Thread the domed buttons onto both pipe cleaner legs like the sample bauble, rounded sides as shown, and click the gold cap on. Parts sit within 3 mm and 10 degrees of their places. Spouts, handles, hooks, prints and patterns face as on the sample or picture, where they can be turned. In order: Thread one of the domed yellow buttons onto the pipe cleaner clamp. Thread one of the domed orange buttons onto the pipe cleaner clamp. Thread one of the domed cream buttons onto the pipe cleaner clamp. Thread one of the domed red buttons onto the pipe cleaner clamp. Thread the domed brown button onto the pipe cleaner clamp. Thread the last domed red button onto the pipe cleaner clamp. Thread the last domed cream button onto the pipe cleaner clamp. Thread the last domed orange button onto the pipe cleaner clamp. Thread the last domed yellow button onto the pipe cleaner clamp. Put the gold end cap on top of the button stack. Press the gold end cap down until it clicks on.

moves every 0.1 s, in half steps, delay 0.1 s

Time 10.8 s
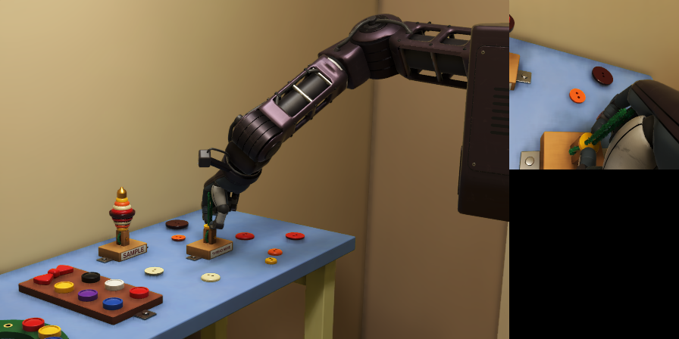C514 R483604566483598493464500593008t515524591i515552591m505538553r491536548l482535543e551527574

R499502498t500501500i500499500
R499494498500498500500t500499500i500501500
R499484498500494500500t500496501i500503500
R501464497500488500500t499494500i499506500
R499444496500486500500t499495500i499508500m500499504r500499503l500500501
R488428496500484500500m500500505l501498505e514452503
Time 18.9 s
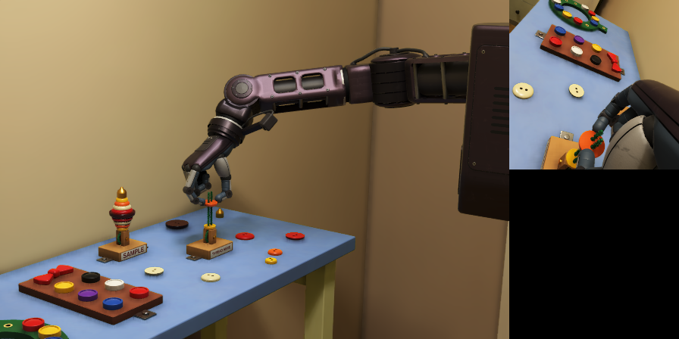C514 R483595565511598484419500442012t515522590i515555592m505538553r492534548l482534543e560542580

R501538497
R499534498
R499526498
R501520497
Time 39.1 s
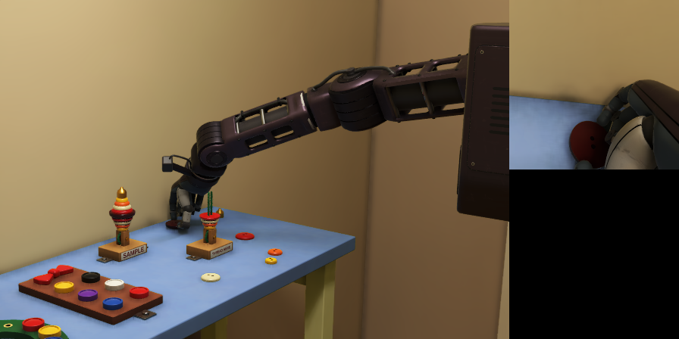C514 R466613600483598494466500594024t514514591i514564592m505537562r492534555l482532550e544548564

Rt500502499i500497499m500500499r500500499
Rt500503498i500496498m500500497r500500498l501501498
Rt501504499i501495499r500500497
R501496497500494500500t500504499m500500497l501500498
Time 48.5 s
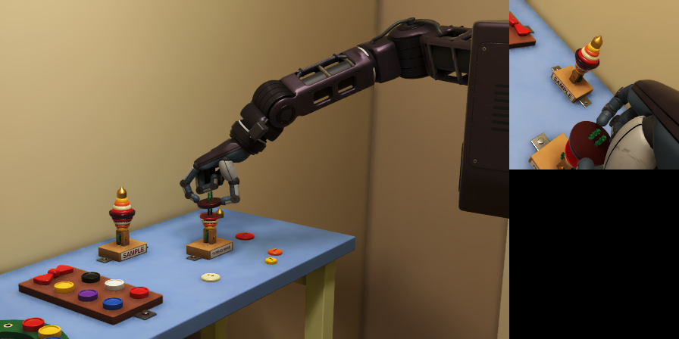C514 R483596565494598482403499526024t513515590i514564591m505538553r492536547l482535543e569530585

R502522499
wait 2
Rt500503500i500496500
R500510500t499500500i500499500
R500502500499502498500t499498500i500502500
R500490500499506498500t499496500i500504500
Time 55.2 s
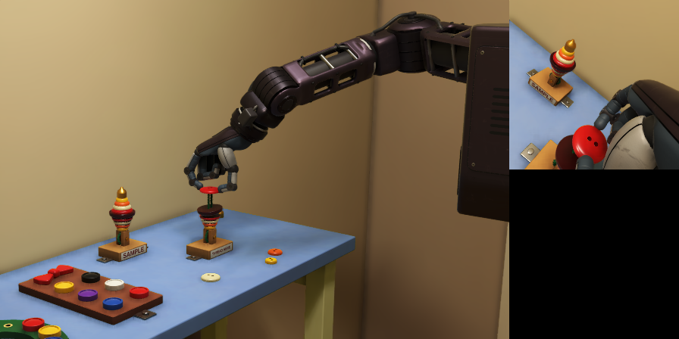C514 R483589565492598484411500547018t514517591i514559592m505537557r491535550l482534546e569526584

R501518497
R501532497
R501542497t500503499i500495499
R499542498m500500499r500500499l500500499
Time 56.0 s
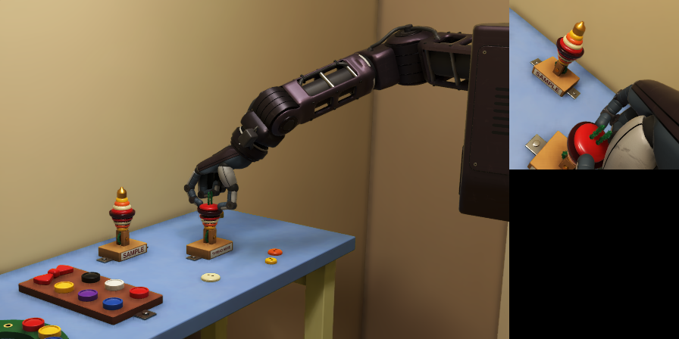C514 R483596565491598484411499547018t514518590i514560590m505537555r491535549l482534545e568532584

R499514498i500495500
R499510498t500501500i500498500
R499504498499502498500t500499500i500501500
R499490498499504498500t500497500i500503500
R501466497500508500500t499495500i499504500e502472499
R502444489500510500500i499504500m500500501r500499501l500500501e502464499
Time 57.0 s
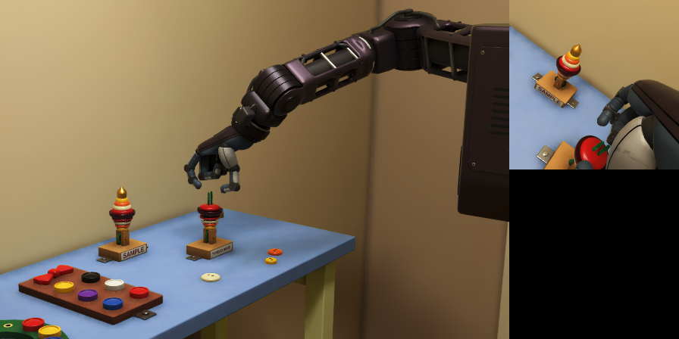C514 R483586557490598484416500554025t513513590i513565591m505537558r491535551l482534547e565525583

R509572417500508500500t500500501m500500502r500500502l500500501
R508578426500508500500l500500501
R507574440500510500500m500500501
R504564455500510500500r500499501l501500501
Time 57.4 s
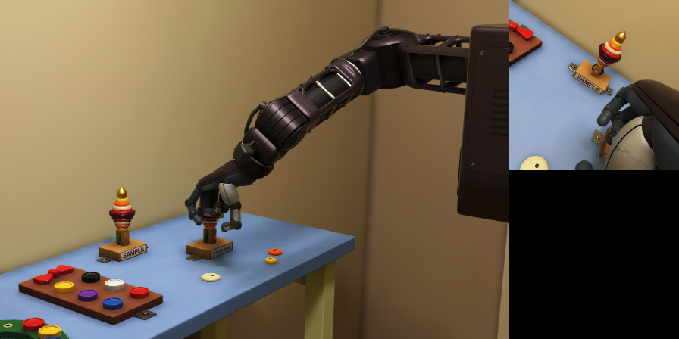C514 R485599540489598485420500560026t513513591i513565591m505537562r491535554l481534548e556534577

R504546471500508500500
R502530482500506500500e485518484
R501514491r500500501l500499501
R500504496
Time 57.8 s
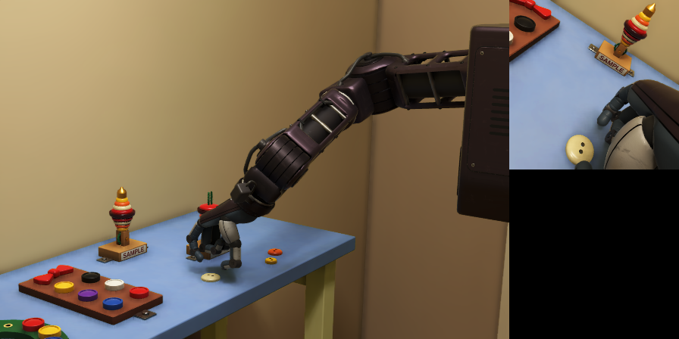C514 R485610534488598486424500565026t513513591i513565591m505537562r492534555l482534549e551542572

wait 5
R500500500
hold
hold
hold
R499504498t500502499i500497499
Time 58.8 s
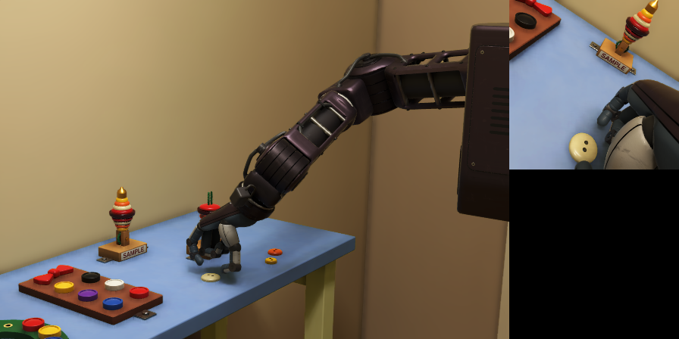C514 R485611534488598486424500565026t513513591i513565591m505537562r492534556l482533550e550543572

R499510498t500510498i501490497m500500498r500500498l501500499
R499514498t500503499i500497499m501500500r500499500l501500500
R499514498t501511498i501491498m500500498r500500498l500500499
R499512498t500497501i499504502m500500501r500500501l500500501
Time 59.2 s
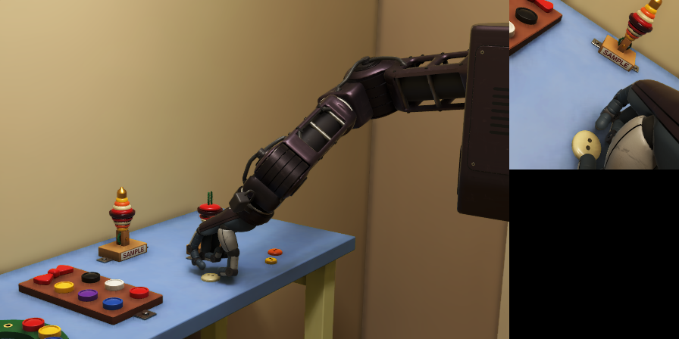C514 R485613534488598486424500565017t513519590i514559590m506537561r492534555l482533550e550544572

R499510498i499504502
R501506497
R501504497
hold
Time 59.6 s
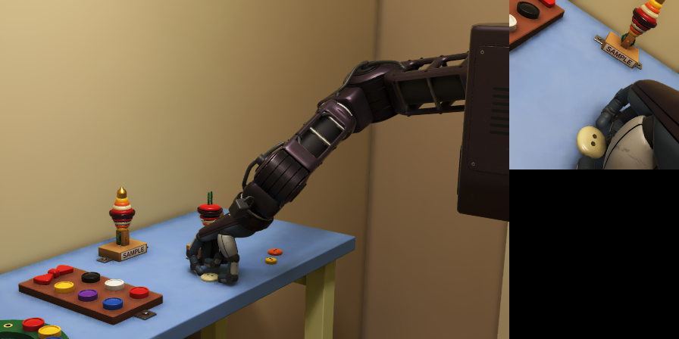C514 R485615534488598486424500565020t513517590i514562591m505537562r492534556l482533550e550546571

Ri500501500
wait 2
Rt501504501i501496501
hold
Ri500495500
R500502500t500503500i500495500
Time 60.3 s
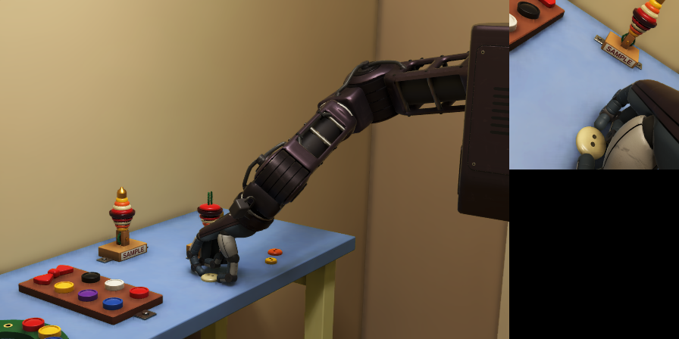C514 R485615533488598486424500565016t514519591i515559592m505537562r492534556l482533550e550546571

Ri500495500
Rt499500499i500498499r500500499
Rt500503498i501496498m500500498r500500498l500500498
Rt500504499m500500497r500500497l501500498
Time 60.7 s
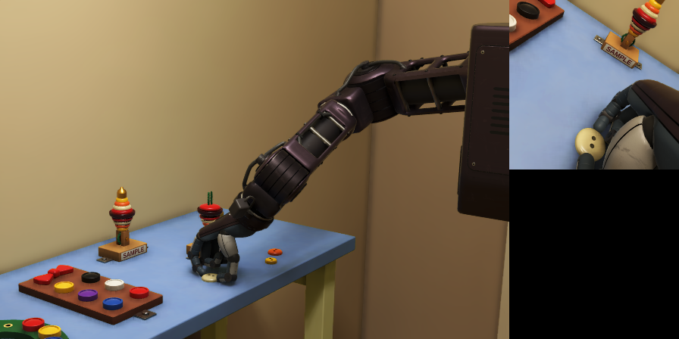C514 R485615534488598486424500565015t514519590i514557592m505537562r492534555l482533550e550546571

R499500498500496500500t500505499i501494498l501500498
R499496498500490500500m500500497r500500498l501500498
R500488500500482500500r500500498
R499478503501472502500i501495498m500500497r500500498l500500498
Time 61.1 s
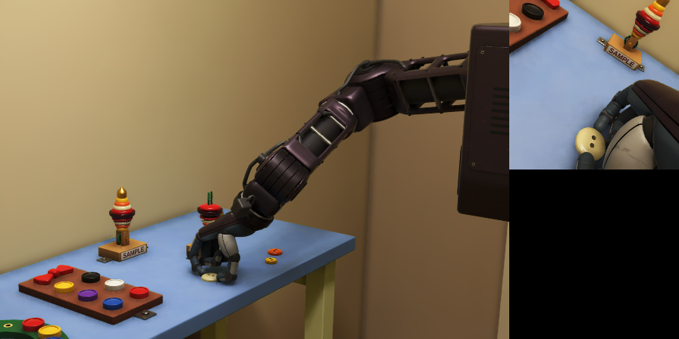C514 R485615534489598485421500561015t514520591i514557592m505537558r492534552l483533547e551545572

R499470509501466502500t500502499i501497499r500500498l500500498
R499462513500462500500r500501498l500501499e522454524
R498460518501462497500i500497499r500501499e518448519
R500460522502464499500m500500501e520450518
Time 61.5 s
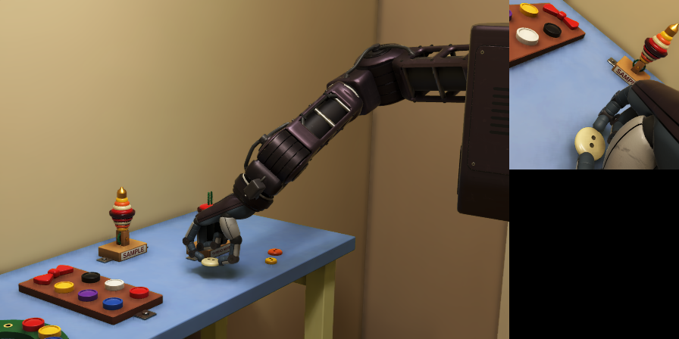C514 R485608536493598483408500539015t514520591i515557592m505537556r492534550l482533545e555539576

R499462524500464500500
R499462524498464501500
R499464524500462500500
R497466527499464498500
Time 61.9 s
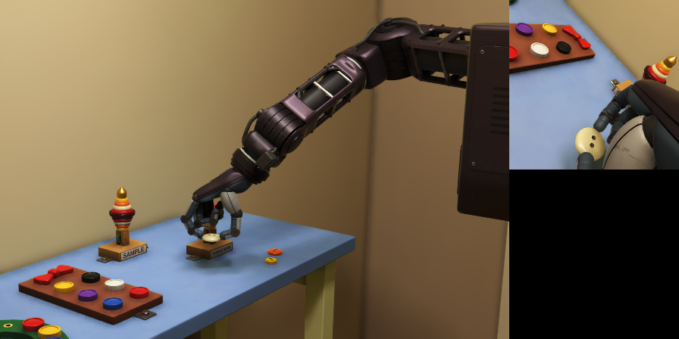C514 R485600541497598482401500513015t515520591i514557592m505537557r492534550l482534546e559528580

R496466529500464500500e507452497
R495466532502464499500e513484506
R496468534502464499500e521514516
R497470531500462500500e520538518
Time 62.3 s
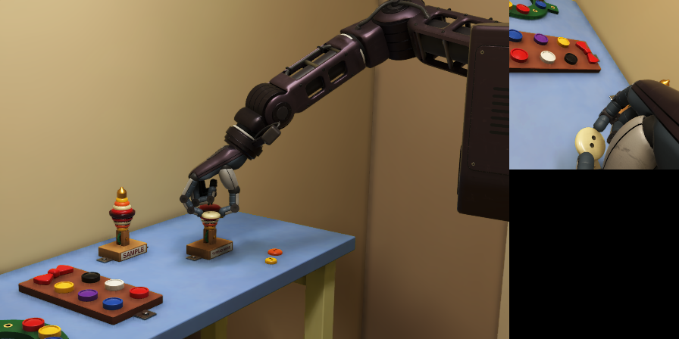C514 R484593548503598482401500487015t515520591i514557592m505537557r492534550l482534546e561520580

R499474530500462500500e517544515
R500474532500462500500e510540509
R498476533500462500500e498532501
R497482537500462500500e487530494
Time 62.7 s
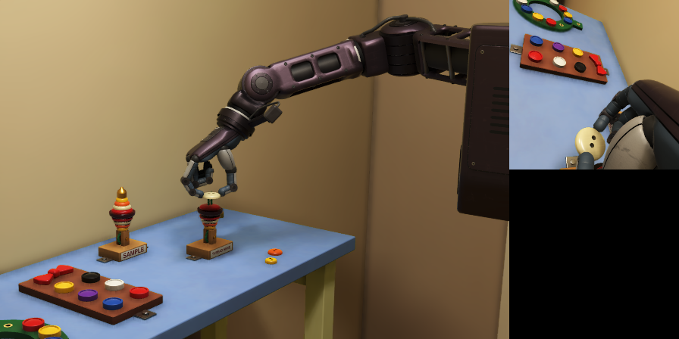C514 R484587557508598483409500458015t515520591i514557592m505537557r492534550l482534546e564529583

R497488536500462500500e479526489
R496498529500462500500t499503498i501496498e467522481
R498504522500466500500t499504498i501495498m500500499l500500499
R498506511501474502500i501494498m500501498r500501499l500501499
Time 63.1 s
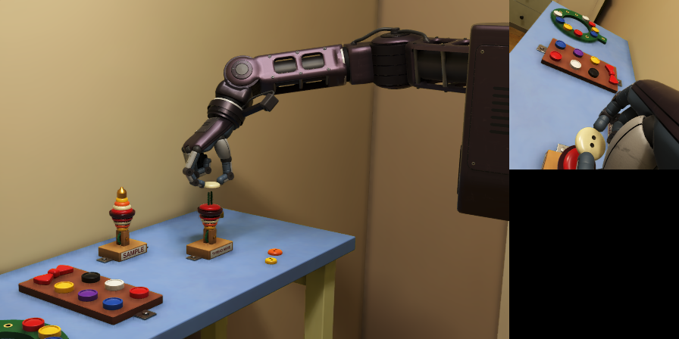C514 R483586564512598485424500435014t514520591i514557592m505537557r492534550l482534545e559534579

R500504504503482501500i501495498l500501499
Rt500502499i501496499m500500499
R501500497m500499501l500499501
Ri500496499r500500501
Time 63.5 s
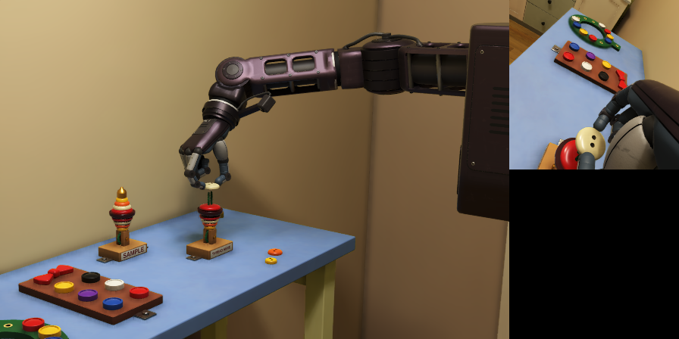C514 R483587565513598487429500429015t514520591i515557592m505537555r492535549l482534545e556535578

R502500499500500500500
hold
hold
R499504498
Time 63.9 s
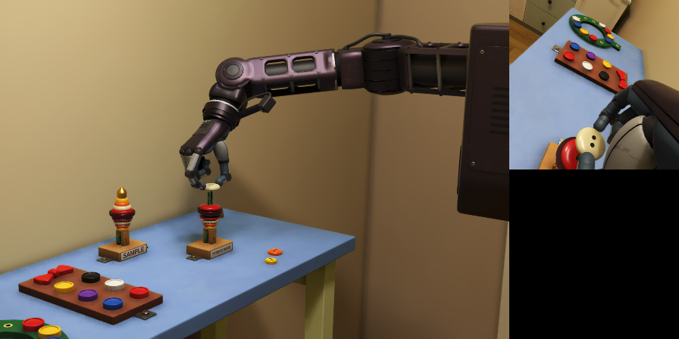C514 R483587565513598487429500429014t514520591i514557592m505537556r492535550l482534545e557536578

R499508498
R499510498
R499510498
R499512498
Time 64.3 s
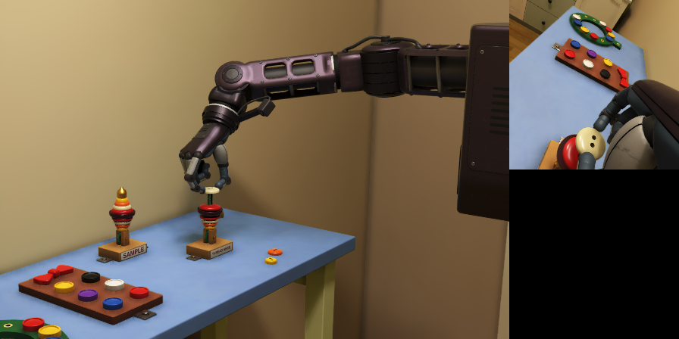C514 R483589565513598487429499429014t514520591i514557592m505537556r492535550l482534545e556537577

R501516497
R501528497m500500501
R501536497i501496499
R501536497t500503499i501495498m500501499r500500499
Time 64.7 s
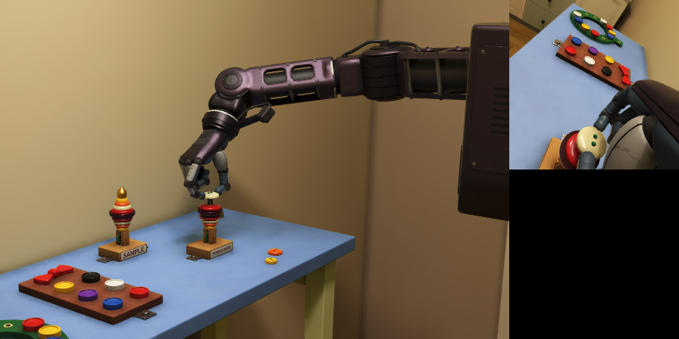C514 R483592565512598487429499430014t514521590i514557591m505537557r492535550l482534546e556538577

R501530497l500501499
Rt500504499i501494499m500500498r500500498
R501514497t499503500i500495500l500501499
Rm500500499
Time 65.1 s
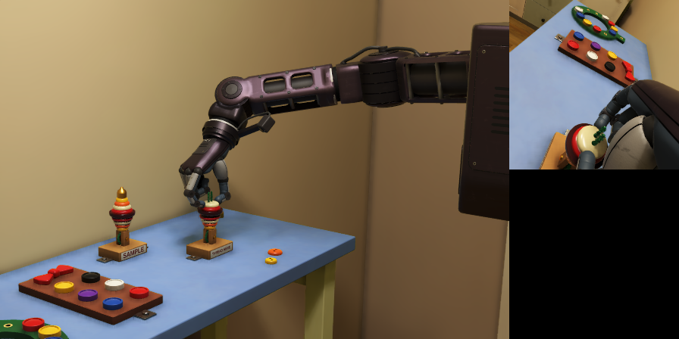C514 R483595565512598487429499430014t515521590i515557590m505537555r492535549l482535545e555541576

hold
Rt499502500i500496500
R501512497t500501500i500499500
R501508497t500499500i500501500
R501502497t500496500i500503500
R501490497500504500500t499495501i499504500
R504466499500508500500t499496500
